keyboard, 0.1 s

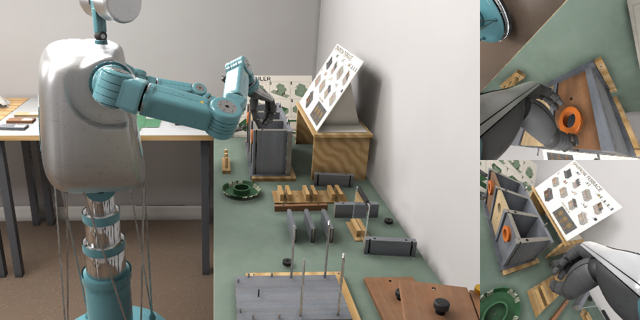R 83 522 1715, 0 100 -1, 86 0 52, 10, tips 15 35 123, 23 59 124, 7 60 124. L 21 638 2156, 100 0 3, -2 -87 50, 62, tips 16 -8 124, 24 -85 125, 7 -85 125. Base. Camera 788, 1 36 93, 100 -2 0

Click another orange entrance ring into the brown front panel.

R> f3 w23 q1 z2 thumb -1 -4 2 index 1 1 1 middle 0 1 1 L> x1 thumb -1 0 0
